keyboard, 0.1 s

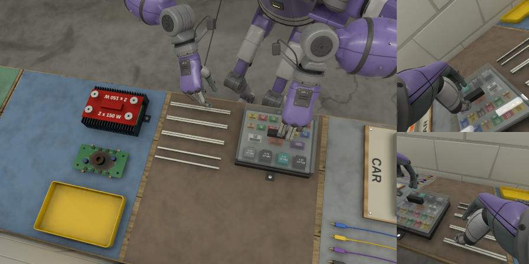R -29 719 402, 45 88 -13, -25 -1 -97, 23, tips 15 20 125, 15 73 125, 6 43 74, -10 40 66. L 161 695 297, 0 100 -1, 26 1 97, 34, tips 15 -23 124, 23 -73 125, 6 -72 125, -10 -41 60. Base. Camera 827, -9 92 38, 100 9 0

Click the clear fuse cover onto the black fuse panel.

R> x1 L> d14 r10 w8 z6 ring 0 0 1
